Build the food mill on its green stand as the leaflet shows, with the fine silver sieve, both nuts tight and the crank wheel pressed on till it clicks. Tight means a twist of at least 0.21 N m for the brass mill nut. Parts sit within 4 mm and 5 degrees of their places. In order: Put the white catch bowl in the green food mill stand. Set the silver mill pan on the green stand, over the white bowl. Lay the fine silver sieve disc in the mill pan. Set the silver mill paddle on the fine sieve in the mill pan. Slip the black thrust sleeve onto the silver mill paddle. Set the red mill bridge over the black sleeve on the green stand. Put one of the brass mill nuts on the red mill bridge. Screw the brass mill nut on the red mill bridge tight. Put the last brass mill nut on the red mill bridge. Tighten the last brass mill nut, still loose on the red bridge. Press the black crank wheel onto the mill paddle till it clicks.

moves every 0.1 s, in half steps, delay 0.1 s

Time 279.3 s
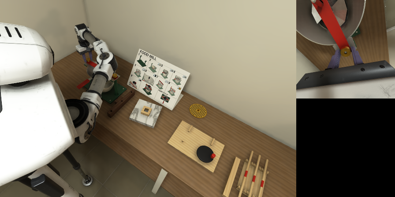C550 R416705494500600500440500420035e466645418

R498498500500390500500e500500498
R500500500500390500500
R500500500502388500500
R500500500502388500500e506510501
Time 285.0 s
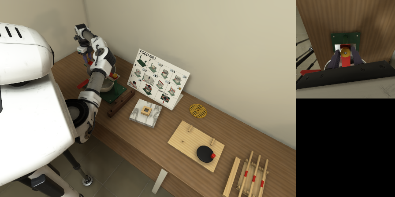C550 R416705494500600500533500594035e463638417

R500500500500390500500e502508502
R500500500500388500500
R500500500500390500500e502508500
R500502500500390500500
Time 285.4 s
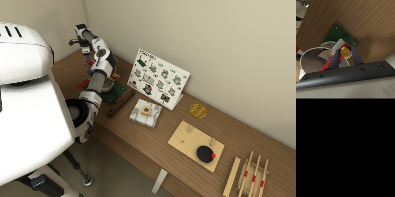C550 R416705494500600500457500590035e464640418

R500500500500390500500
R500500500500390500500e504508498
R502500500500390500500
R502500500500388500500e502506500
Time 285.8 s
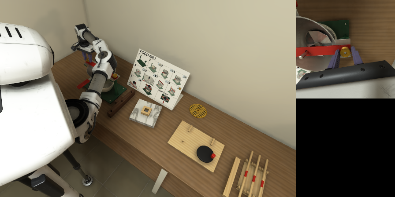C550 R416705494500600500403500525035e465642418

R500502500500388500500
R500500500502390500500e504504500
R500500500502390500500
R500498500500390500500
